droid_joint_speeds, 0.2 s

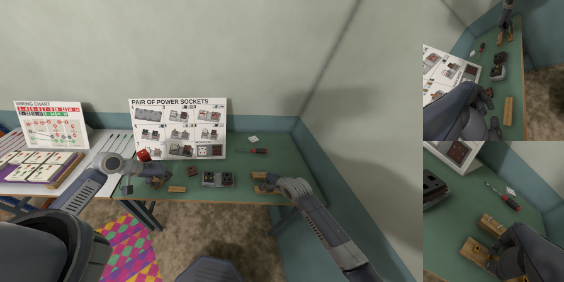R joints 69 36 -94 96 22 -58 24, 496 -206 31, 0 0 -100, 99 13 0, 1, tips 15 34 125, 16 56 126, 7 44 71, -10 41 63, -22 39 57. L joints 95 55 -92 110 79 -70 -40, 384 280 132, 0 0 -100, -64 77 0, 4, tips 17 -33 107, 18 -61 108, 6 -43 74, -10 -40 66, -21 -39 60. Torso joints 629. Base. Camera 113 14 694, 70 12 -70, 17 -99 0

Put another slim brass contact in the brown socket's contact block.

[-0.17, 0.21, 0.18, 0.28, 0.15, -0.35, 0.15, 1.00, 0.000, 0.000, 0.000, 0.000, 0.000, 0.000, 0.000, 0.000, 0.000, 0.000, 0.000, 0.000, 0.000, 0.000, 0.000, -0.01, 0.01, 0.02, 0.01, 0.01, -0.01, 0.01, 0.96, 0.000, 0.000, 0.000, 0.000, 0.000, 0.000, 0.000, 0.000, 0.000, 0.000, 0.000, 0.000, 0.000, 0.000, 0.000, -0.008, 0.000, 0.000, 0.00]
